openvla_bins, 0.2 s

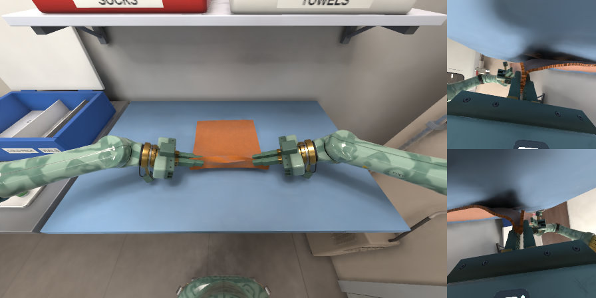R 102 34 458, -92 18 36, -10 78 -62, 8. L -74 36 453, 91 13 39, -15 -77 62, 6. Base. Head 0 50. Camera 1229, 0 -64 -77

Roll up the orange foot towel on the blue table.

126 110 108 136 126 143 13 126 109 107 137 132 113 13 128 128 128 128 128
